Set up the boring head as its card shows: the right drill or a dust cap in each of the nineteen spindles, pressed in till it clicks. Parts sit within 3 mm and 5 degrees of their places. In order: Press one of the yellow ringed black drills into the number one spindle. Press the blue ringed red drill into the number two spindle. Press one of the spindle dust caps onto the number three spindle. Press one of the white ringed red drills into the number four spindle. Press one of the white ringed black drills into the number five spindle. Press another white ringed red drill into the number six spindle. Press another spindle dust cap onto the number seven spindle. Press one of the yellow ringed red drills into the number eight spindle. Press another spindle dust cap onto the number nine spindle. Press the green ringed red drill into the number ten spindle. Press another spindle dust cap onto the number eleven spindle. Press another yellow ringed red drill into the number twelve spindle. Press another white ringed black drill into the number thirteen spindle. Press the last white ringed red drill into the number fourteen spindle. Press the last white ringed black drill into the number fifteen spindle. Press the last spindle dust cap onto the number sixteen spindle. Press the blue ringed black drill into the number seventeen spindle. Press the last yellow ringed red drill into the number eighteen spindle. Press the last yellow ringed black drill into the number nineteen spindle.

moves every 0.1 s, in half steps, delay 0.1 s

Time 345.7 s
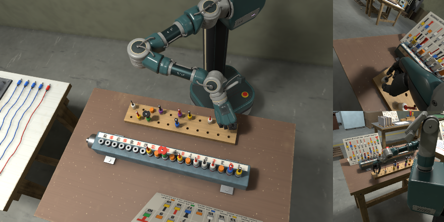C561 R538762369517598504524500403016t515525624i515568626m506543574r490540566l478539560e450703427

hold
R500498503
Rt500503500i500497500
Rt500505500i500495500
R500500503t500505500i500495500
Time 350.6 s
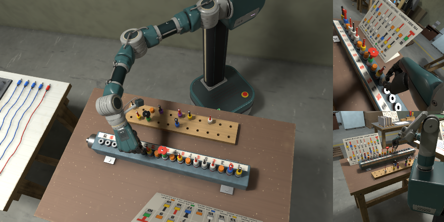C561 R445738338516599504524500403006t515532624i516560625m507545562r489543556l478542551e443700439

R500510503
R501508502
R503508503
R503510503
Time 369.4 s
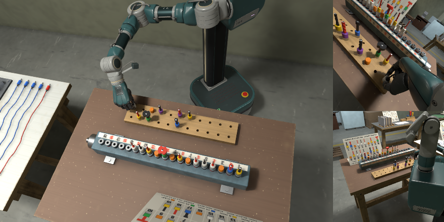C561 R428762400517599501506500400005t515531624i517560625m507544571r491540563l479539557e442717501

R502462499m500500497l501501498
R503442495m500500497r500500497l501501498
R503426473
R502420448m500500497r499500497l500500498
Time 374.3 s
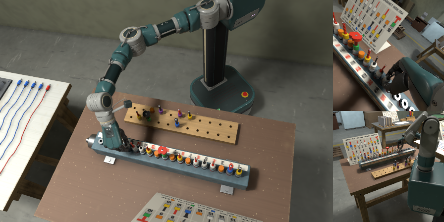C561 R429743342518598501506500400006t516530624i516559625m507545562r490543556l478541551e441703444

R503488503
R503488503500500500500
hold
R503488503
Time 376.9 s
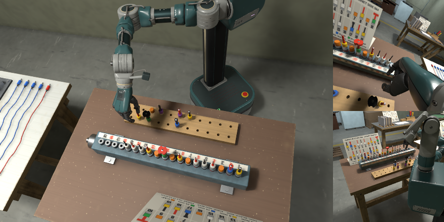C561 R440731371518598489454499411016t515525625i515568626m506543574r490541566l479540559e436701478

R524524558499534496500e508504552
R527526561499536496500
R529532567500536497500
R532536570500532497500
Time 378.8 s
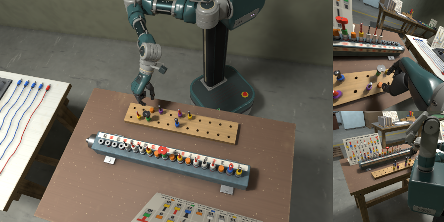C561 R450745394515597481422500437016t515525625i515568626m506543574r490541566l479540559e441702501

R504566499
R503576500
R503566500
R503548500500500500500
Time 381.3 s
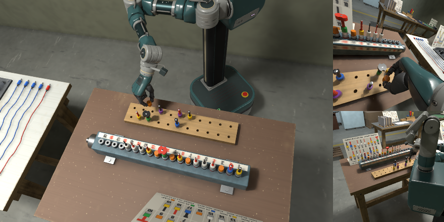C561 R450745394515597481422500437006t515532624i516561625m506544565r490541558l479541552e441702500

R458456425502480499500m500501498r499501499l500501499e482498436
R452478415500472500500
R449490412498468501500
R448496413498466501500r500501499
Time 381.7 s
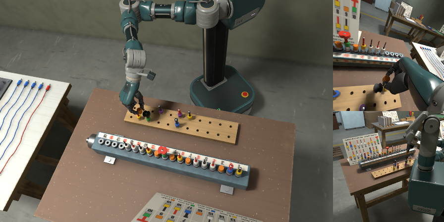C561 R440737377519597485434501425006t515532624i516561625m506545563r490542557l478542551e437700488

R449498412498464501500e493514416
R449500412498466501500e496518405
R449500412498470501500
R450504416498476501500
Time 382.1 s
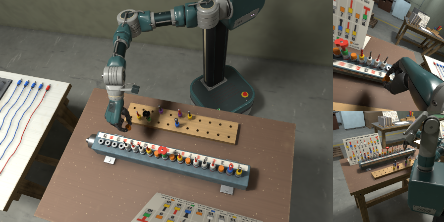C561 R428736356523597490458501409006t515532624i516561625m506545563r490543556l478542551e436702465

R459512432500486503500
R471516451500494503500
R486510478
R496504495
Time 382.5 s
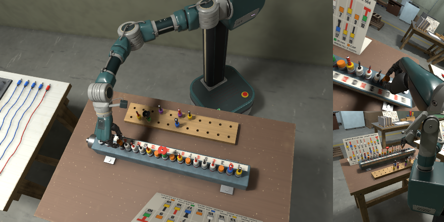C561 R422739344523597492464501407006t515532624i516561625m506545563r490543556l478542551e439703452

hold
hold
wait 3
R503498503
hold
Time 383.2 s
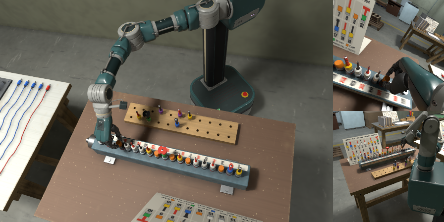C561 R421739344522597492464500407006t515532624i516561625m506545563r490543556l478542551e439703452

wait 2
R501502502
R501506502
R503508503
R503508503
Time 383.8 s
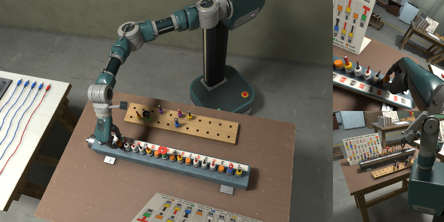C561 R421740344522597492464500407006t515532624i516561625m506545563r490543556l478542551e439703452

R503510503
R501510502
R501510502t504527488
R501510502
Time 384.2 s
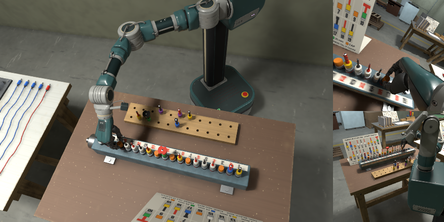C561 R421742345522597492464500407006t515532624i516561625m506545563r490543556l478542551e439703452

R501510502
R501510502
R504510502
R504514502
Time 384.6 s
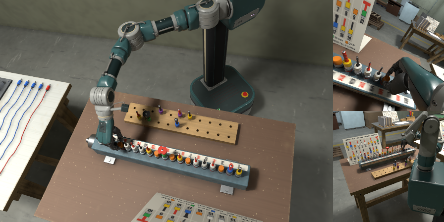C561 R421745345522597491464500407006t516532624i516561625m506545563r490543556l478542551e439703452

R501518502
R501522502
R501526502
R501528502t502527489
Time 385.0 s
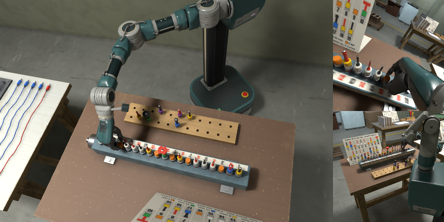C561 R421745345523597490464499407006t517532624i517561625m506545563r490543556l478542551e439703452

R502500499503500500500
R502500499
hold
hold
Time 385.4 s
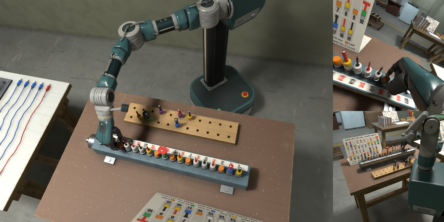C561 R421745344523597491464500407007t516531624i517560625m506545563r490543556l478542551e439703452

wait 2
R503498503
R503492503
R504492502
hold
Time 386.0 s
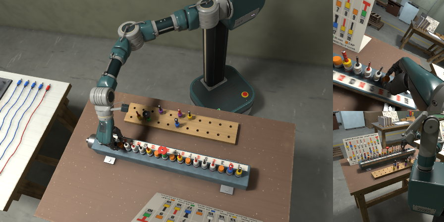C561 R421745344523597491464500407007t516531624i517560625m506545563r490543556l478542551e439703452

R503492503500500500500
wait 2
R503494503t501515496i501487496
Rt501500500i500499500
Rt500499500i500501500
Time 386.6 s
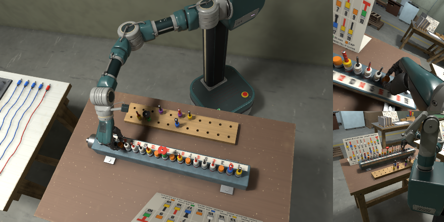C561 R421745344523597491464500407008t515531624i516561625m506545563r490543556l478542551e438703453

Rt501499500i501501500
R501496502t500498499i500501499
R501492502t500498500i500502500
R504472505t500497500i500503500
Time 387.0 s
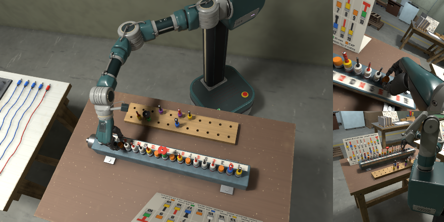C561 R421744345523597491464500407011t516528624i516564625m506545563r490543556l478542551e439703452

R506452513m500500502r500499501l500499501
R515452545t500498500i500502500m500499506r500499504l500500503
R527462577i499502500m500498507l501498505
R542480591500496500500t499500500m500499507r500499507l500499503
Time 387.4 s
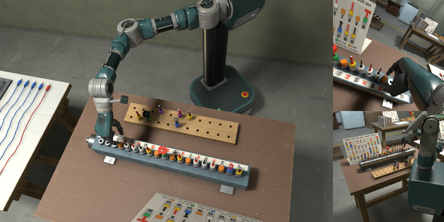C561 R423735350522597491464500407015t516526624i516567625m506544567r490542559l478541553e438702456

R558498582500492497500m500500505r500499505l501498505
R580510561499488496500m500501503r500499505
R594514540500486494500m500500502r500500502
R603516524502484496500m500500502r500500501l500500501
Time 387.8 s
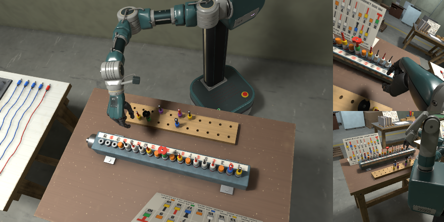C561 R437735366524597492469499405015t515526624i515568626m506544573r490540565l479539559e436702475

R605516514500482494500l500500501
R607516510499482496500
R604516510499484496500
R604518510499486496500
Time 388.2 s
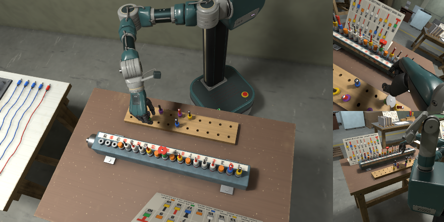C561 R459738370528596495481500402015t515526624i515568626m507543574r490540566l479539560e436702478

R601522510499486496500
R579528508500490497500
R555528505
R528518505
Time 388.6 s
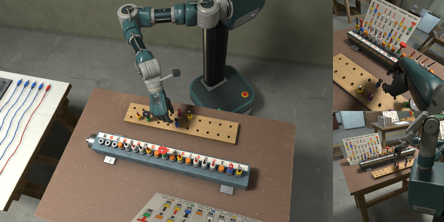C561 R477744372530595497489500401015t515526624i515568626m507543574r490540566l479539560e436701477

hold
R501500502
hold
hold
hold
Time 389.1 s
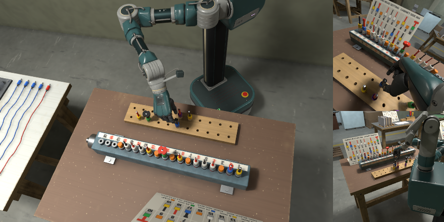C561 R479745373530595497489500401015t515526624i515568626m507543574r490540566l479539560e436700476

R502498499
hold
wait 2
R503518500
R506538500499498498500
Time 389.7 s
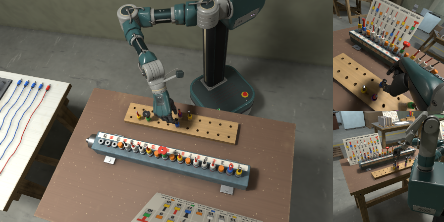C561 R479745373530595497489500401015t515526624i515568626m507543574r490540566l479539560e436700476

R503558500
R501566502500500500500
R503556500
R503540500
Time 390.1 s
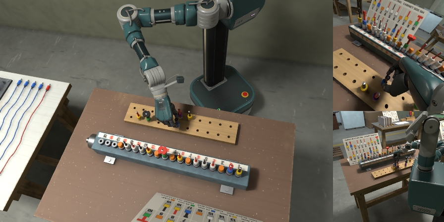C561 R479756372531595497490500401015t515526624i515568626m507543574r490540566l479539560e436700475

R501522502
hold
hold
hold
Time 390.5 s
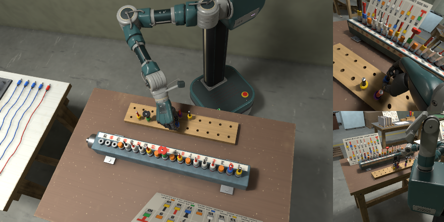C561 R480762372531595497490500401015t515526624i515568626m507543574r490540566l479539560e436700474

Rt500504500i500495500
R501500502
Ri500495500
Rt500503500i500494500
R501500502t500503501i500494500
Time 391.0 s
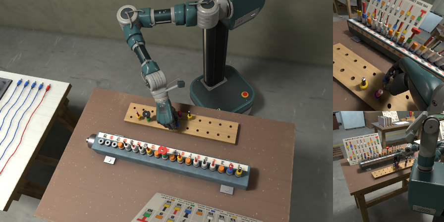C561 R479762372531595497490500401009t515529624i515564626m507543574r490540566l479539560e436700474

Rt500503500i500499499
Rt501508497i502489496m500500499r500500499l500500499
Rt502519493i504479492m500500497r500500497l501500497
R503494500t503527489i506471487
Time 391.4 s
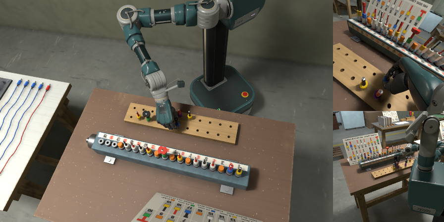C561 R479762373531595497490500401007t515531624i515562625m507544574r490540566l479539559e436700474

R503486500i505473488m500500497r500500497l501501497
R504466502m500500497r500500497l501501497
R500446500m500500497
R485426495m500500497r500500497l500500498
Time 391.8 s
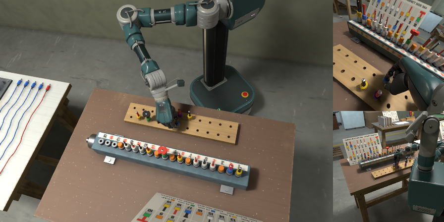C561 R479757372531595497490500401006t515531624i516560625m507544570r490540561l479540555e436699475

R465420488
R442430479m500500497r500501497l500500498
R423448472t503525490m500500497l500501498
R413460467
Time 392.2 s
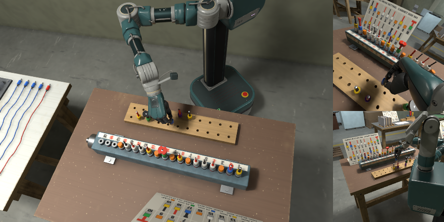C561 R470742369531595497490500401000t515536623i516555624m507544566r490541558l479540553e436698475

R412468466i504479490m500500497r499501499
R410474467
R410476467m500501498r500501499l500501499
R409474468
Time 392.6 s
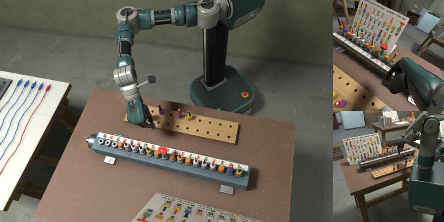C561 R450736361531595497490500400000t515536623i517555624m507544563r490542557l478541552e436699468

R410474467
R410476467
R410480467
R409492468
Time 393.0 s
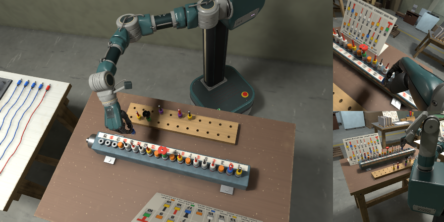C561 R433731354531595497490500400000t515536623i517555624m507545563r490542556l478542551e437700459

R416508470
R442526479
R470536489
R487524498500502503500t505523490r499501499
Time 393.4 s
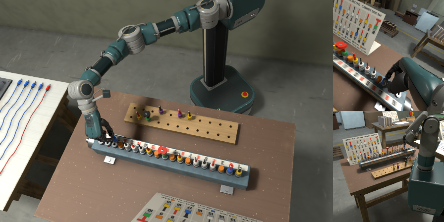C561 R415733347532595497490500400000t515536623i517555624m507545563r490542556l478542551e441701444

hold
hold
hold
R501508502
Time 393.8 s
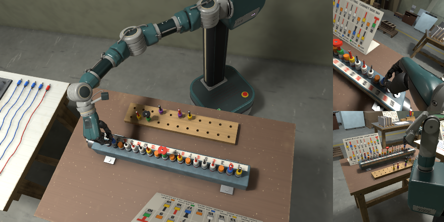C561 R414735347531595495490499401000t516537623i517555624m507545563r490543556l478542551e442701442

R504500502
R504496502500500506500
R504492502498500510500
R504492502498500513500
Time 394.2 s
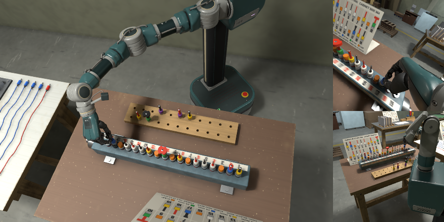C561 R413734347530595496490499401000t516537623i517555624m507545563r490543556l478542551e442701443

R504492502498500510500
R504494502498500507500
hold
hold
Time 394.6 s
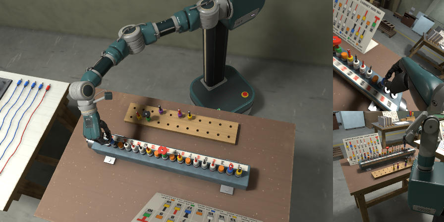C561 R413733346523597494490497401000t516537623i517556624m507545563r490543556l478542551e441700445

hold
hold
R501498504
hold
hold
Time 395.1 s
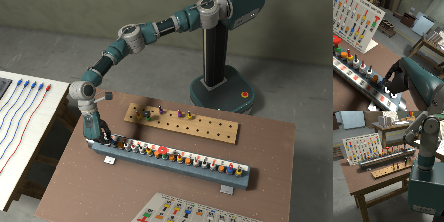C561 R413733347523597494490497401000t516537623i517556624m507545563r490543556l478542551e441700446

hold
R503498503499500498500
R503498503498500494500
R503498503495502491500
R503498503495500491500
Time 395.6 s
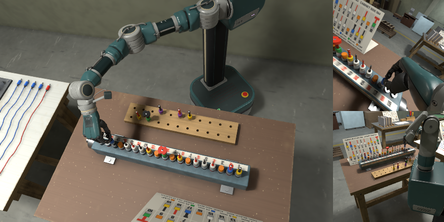C561 R413733347525596493490496401000t516537623i517556624m507545563r490543556l478542551e440700446

R503498503
R504502502
R504504502
R503506503
